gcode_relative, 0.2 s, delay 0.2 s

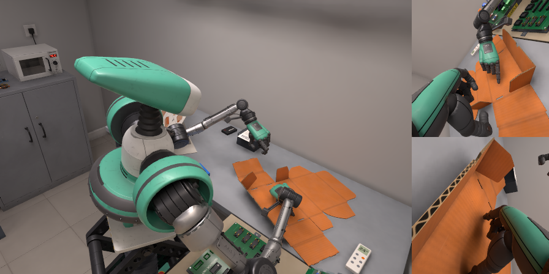R 556 -92 8, 51 0 -86, 7 100 4, 78, tips 7 -18 119, 15 107 123, 6 44 75, -10 41 66, -22 39 60. L 545 100 152, 17 -13 -98, -10 98 -14, 29, tips 16 -17 107, 16 -77 108, 6 -44 74, -10 -40 66, -21 -39 60. Base. Camera -129 -663 843, 39 75 -54, 90 -44 5

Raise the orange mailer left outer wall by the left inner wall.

T1 G91 G1 X0.3 Y0.4 Z0.3 A0.0 B0.0 C0.0 S63.3
